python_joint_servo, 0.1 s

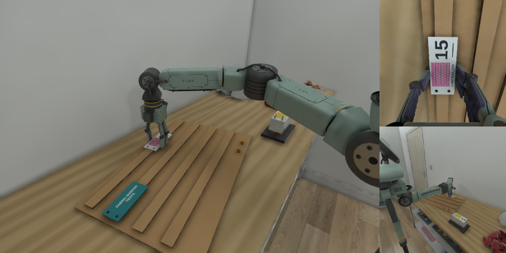R joints 25 98 -96 65 -80 88 112, 863 86 32, 0 0 -100, -95 -30 0, 55. Torso joints 618. Base. Camera 296 501 479, 59 -64 -49, -73 -68 0
arm.servo_j([0.433, 1.713, -1.674, 1.137, -1.398, 1.539, 1.956])
arm.gripper.move(0.055)
torso.move(0.618)
base.move(0.000, 0.000, 0.000)

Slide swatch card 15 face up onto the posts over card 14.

arm.servo_j([0.438, 1.723, -1.668, 1.143, -1.392, 1.547, 1.957])
arm.gripper.move(0.047)
